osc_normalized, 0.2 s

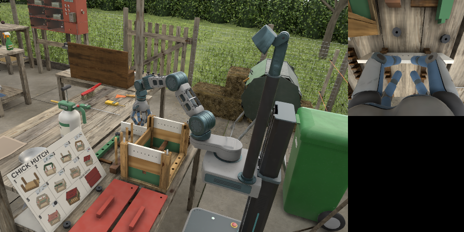R 663 -146 114, 0 0 -100, 71 -71 0, 41, tips 0 -30 157, 30 0 158, 0 30 158, -30 0 158. Base. Camera 4 1245 950, 26 -85 -45, -94 -33 8

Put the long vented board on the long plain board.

[0.003, 0.011, -0.162, 0.000, 0.000, 0.000, 0.49, 0.000, 0.000, 0.000, 0.000, 0.000, 0.000, 0.000, 0.000, 0.000, 0.000, 0.000, 0.000, 0.000, 0.000, 0.000]
